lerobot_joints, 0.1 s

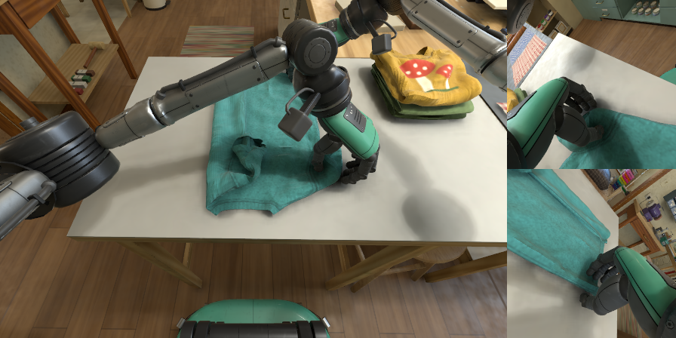R joints 85 32 -68 60 105 -67 -68, 656 -123 877, 17 7 -98, 10 99 8, 33, tips 14 23 124, 21 71 126, 4 71 126, -13 72 122, -28 74 109. L joints 75 9 -68 94 83 -80 -33, 384 -144 876, 3 6 -100, 36 93 6, 35, tips 15 -21 124, 21 -71 125, 3 -72 125, -12 -73 121, -28 -75 109. Torso joints 195. Base. Head 0 46. Camera 157 0 1228, 55 0 -83, 0 -100 0
{"right_j1.pos": 84.8, "right_j2.pos": 32.0, "right_j3.pos": -68.2, "right_j4.pos": 59.9, "right_j5.pos": 105.3, "right_j6.pos": -67.0, "right_j7.pos": -68.2, "right_grip.pos": 34, "right_thumb_x.pos": 14.5, "right_thumb_y.pos": 23.2, "right_thumb_z.pos": 124.1, "right_index_x.pos": 20.9, "right_index_y.pos": 70.9, "right_index_z.pos": 125.6, "right_middle_x.pos": 3.9, "right_middle_y.pos": 71.0, "right_middle_z.pos": 125.8, "right_ring_x.pos": -12.7, "right_ring_y.pos": 71.6, "right_ring_z.pos": 121.6, "right_little_x.pos": -27.8, "right_little_y.pos": 73.6, "right_little_z.pos": 108.9, "left_j1.pos": 74.7, "left_j2.pos": 8.6, "left_j3.pos": -68.1, "left_j4.pos": 94.3, "left_j5.pos": 82.5, "left_j6.pos": -79.7, "left_j7.pos": -33.4, "left_grip.pos": 37, "left_thumb_x.pos": 14.9, "left_thumb_y.pos": -21.3, "left_thumb_z.pos": 124.3, "left_index_x.pos": 21.0, "left_index_y.pos": -70.8, "left_index_z.pos": 125.3, "left_middle_x.pos": 3.5, "left_middle_y.pos": -72.2, "left_middle_z.pos": 125.2, "left_ring_x.pos": -12.4, "left_ring_y.pos": -72.8, "left_ring_z.pos": 121.4, "left_little_x.pos": -27.9, "left_little_y.pos": -75.0, "left_little_z.pos": 109.2, "t1.pos": 194.5, "forward.pos": 0.0, "left.pos": 0.0, "turn_left.pos": 0.0, "pan.pos": -0.1, "tilt.pos": 45.9}

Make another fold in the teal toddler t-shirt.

{"right_j1.pos": 84.7, "right_j2.pos": 31.7, "right_j3.pos": -68.2, "right_j4.pos": 59.5, "right_j5.pos": 105.4, "right_j6.pos": -66.9, "right_j7.pos": -68.4, "right_grip.pos": 24, "right_thumb_x.pos": 15.0, "right_thumb_y.pos": 27.2, "right_thumb_z.pos": 124.6, "right_index_x.pos": 20.9, "right_index_y.pos": 64.9, "right_index_z.pos": 125.6, "right_middle_x.pos": 3.9, "right_middle_y.pos": 64.8, "right_middle_z.pos": 125.3, "right_ring_x.pos": -12.7, "right_ring_y.pos": 66.4, "right_ring_z.pos": 121.6, "right_little_x.pos": -27.8, "right_little_y.pos": 67.7, "right_little_z.pos": 108.9, "left_j1.pos": 74.6, "left_j2.pos": 8.9, "left_j3.pos": -68.3, "left_j4.pos": 94.2, "left_j5.pos": 82.4, "left_j6.pos": -79.8, "left_j7.pos": -33.7, "left_grip.pos": 27, "left_thumb_x.pos": 14.9, "left_thumb_y.pos": -26.3, "left_thumb_z.pos": 124.3, "left_index_x.pos": 21.0, "left_index_y.pos": -66.8, "left_index_z.pos": 125.3, "left_middle_x.pos": 3.6, "left_middle_y.pos": -67.2, "left_middle_z.pos": 125.3, "left_ring_x.pos": -12.4, "left_ring_y.pos": -67.9, "left_ring_z.pos": 121.4, "left_little_x.pos": -27.9, "left_little_y.pos": -69.8, "left_little_z.pos": 109.2, "t1.pos": 194.2, "forward.pos": -0.1, "left.pos": 0.0, "turn_left.pos": 0.0, "pan.pos": 0.0, "tilt.pos": 45.9}
